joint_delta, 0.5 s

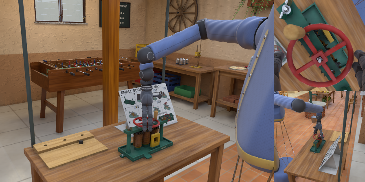R joints 95 60 -115 117 -73 -6 32, 611 -393 167, -3 -2 -100, -40 92 -1, 152, tips 0 -92 177, 15 89 179, -15 90 178. Torso joints 852. Base. Camera 220 802 685, 34 -90 -27, -93 -36 3

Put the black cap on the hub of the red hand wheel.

R518502497508491511506500t500500500i500501499m500501500 B500500500
